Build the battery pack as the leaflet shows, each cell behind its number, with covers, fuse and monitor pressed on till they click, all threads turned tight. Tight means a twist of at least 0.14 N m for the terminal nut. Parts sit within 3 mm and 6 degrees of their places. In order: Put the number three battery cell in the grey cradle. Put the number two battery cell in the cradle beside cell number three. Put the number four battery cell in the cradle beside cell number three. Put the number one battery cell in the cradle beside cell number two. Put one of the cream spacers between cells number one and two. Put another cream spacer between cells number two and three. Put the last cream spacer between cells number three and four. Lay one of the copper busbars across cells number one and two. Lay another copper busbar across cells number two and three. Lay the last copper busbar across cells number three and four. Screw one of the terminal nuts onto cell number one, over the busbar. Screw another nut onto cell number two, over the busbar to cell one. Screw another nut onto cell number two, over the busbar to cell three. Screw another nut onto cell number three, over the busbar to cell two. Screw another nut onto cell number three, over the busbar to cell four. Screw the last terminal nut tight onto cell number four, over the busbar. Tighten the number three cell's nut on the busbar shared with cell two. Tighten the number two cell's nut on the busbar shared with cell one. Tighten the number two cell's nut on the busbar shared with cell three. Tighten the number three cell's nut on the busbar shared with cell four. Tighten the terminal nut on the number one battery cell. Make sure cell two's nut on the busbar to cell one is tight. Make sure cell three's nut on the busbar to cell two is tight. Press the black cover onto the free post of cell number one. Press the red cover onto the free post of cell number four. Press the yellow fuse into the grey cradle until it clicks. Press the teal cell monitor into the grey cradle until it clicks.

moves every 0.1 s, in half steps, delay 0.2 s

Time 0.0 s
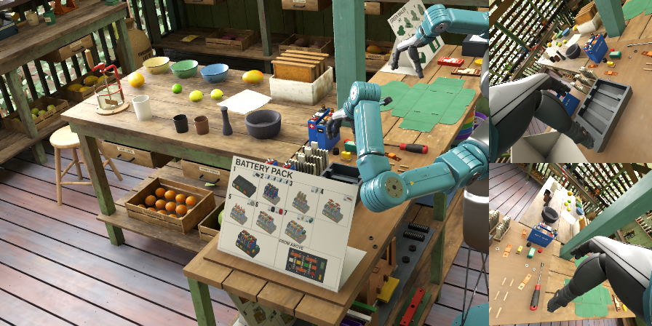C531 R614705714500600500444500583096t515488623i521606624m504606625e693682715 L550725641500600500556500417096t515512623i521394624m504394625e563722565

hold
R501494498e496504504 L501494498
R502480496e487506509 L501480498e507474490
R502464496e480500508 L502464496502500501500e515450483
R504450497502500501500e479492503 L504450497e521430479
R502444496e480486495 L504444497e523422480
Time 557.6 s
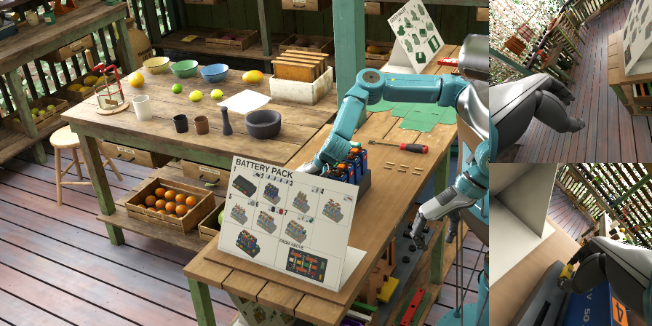C531 R517771642499600500417499555019t515524624i515571625m506544563e577703687 L578711499500600500599500513043t515482625i521424626m505424626e668690486

Rm500499507
Rm500499507
Rm500500506
Rm500501504
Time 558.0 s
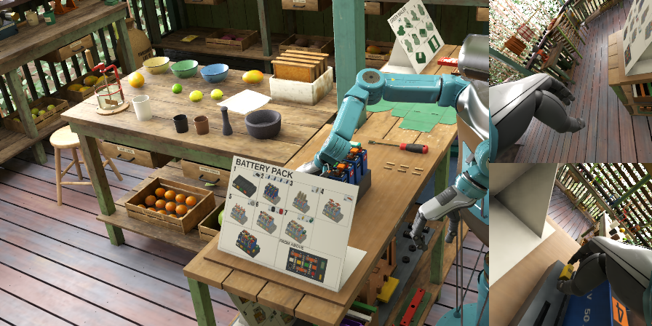C531 R517771642499600500417499555025t515519624i515575625m506543568e577703687 L578711499500600500599500513043t515482625i521424626m505424626e668690486

hold
R500490500
R500474500m500500501
R499464502e504478502
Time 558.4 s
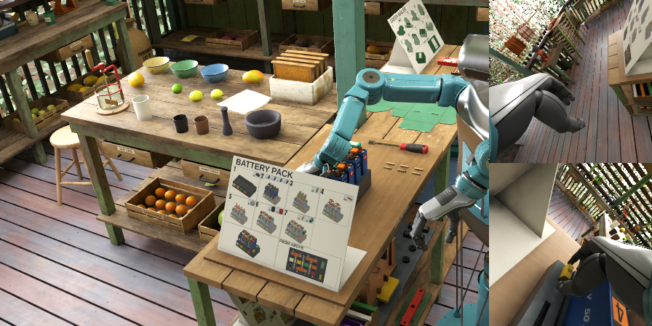C531 R517771642499600500417499555026t515519624i515575625m506544573e577703687 L578711499500600500599500513043t515482625i521424626m505424626e668690486

R496462503499500497500e505476503
R496472504e504484504
Re503492504
hold
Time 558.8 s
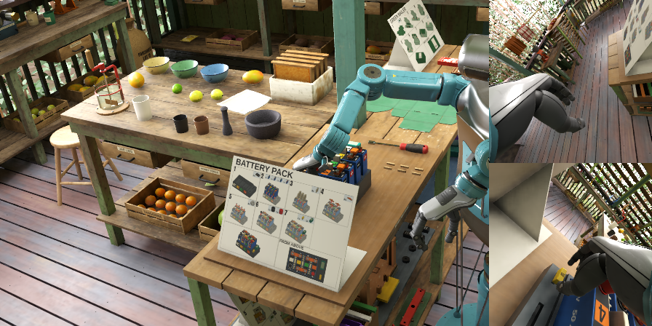C531 R517764642500600500417500555026t515519624i515575625m506544574e578699688 L578711499500600500599500513043t515482625i521424626m505424626e668689486

hold
hold
Rt500503500i500497500
Rt500505500i500495500
hold
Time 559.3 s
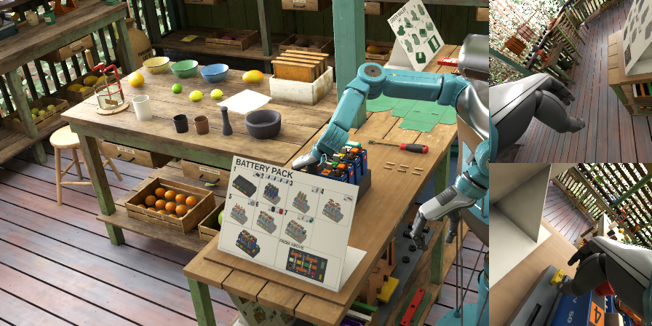C531 R517763642500600500417500555026t515519624i515575625m506544574e578699688 L578711499500600500599500513043t515482625i521424626m505424626e668690486

Rt500504500i500495500
Rt500504500i500495500
Ri500495500
Rt500504500i500495500
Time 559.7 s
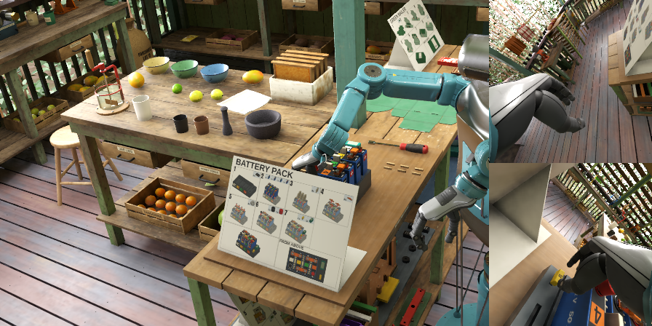C531 R517763642500600500417500555018t515524624i515569625m506544574e578699688 L578711499500600500599500513043t515482625i521424626m505424626e668690486

Rt500504500i500495500
Rt500504500i500495500
Rt500504500i500495500
Rt500504500i501495500
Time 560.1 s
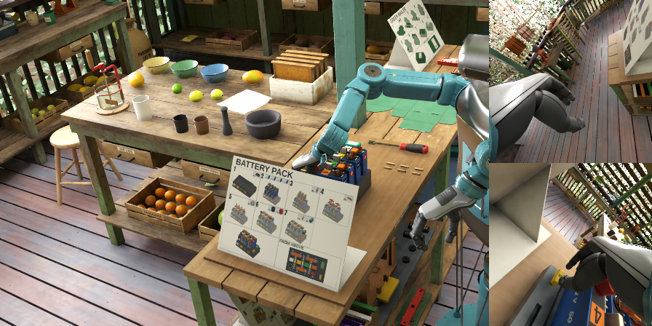C531 R517764642500600500417500555010t515529624i516563626m506544574e578699688 L578711499500600500599500513043t515482625i521424626m505424626e668690486

Rt500504500i501494500
Rt500504500i501494500
Rt499504500i500494500
Rt499504500i500495499
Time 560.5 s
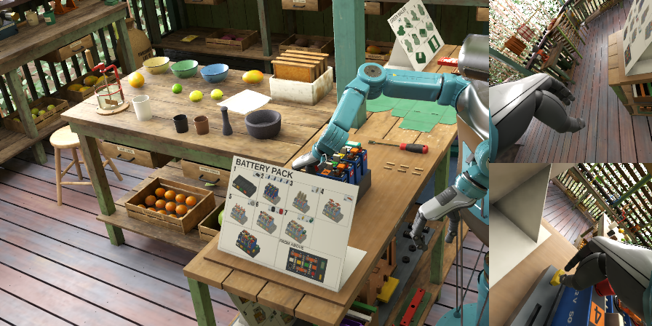C531 R517764642500600500417500555002t515533624i516557626m506544574e578699688 L578711499500600500599500513043t515482625i521424626m505424626e668690486

Rt500504500i500496499
Rt500505500
Rt500505500
hold
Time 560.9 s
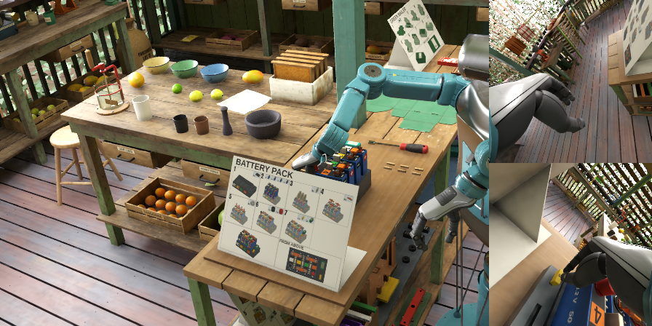C531 R517764642500600500417500555000t515538624i517551625m506544574e578699688 L578711499500600500599500513043t515482625i521424626m505424626e668690486

Rt501505498i501495498m500500499
Rm500500497
hold
R500504500i501495499m500500497
R500514500m500500497
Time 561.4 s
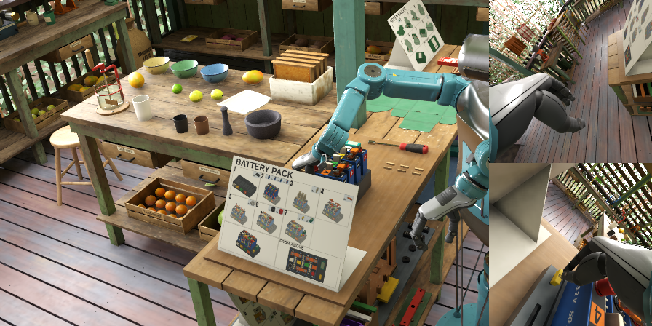C531 R517764642500600500417500555000t515540624i517551625m506544573e578699688 L578711499500600500599500513043t515482625i521424626m505424626e668690486

R500520500
R500522500i500496499
R500520500t500504499m500500499
R502522501t501506498i501495498
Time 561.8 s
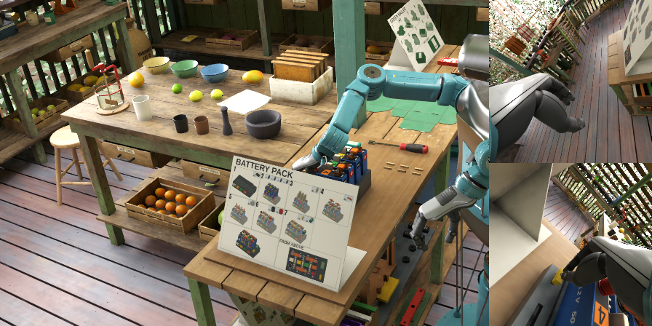C531 R517766642500600500417500555000t515540624i517550625m506544569e578700688 L578711499500600500599500513043t515482625i521424626m505424626e668690486

R501524503t501511497i502492497m500500499
R501530503t501509498i501495499m500500498
R500532504
Rt501508498i500498499m501500500
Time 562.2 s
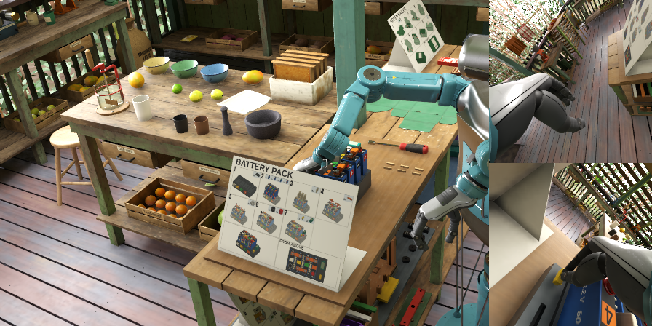C531 R517768642500600499417500555000t515538625i518548625m506544568e577701688 L578711499500600500599500513043t515482625i521424626m505424626e668690486

Rt501513496i501489496m500500499
Rm500501498
hold
Rt502510497i502490497m500501498
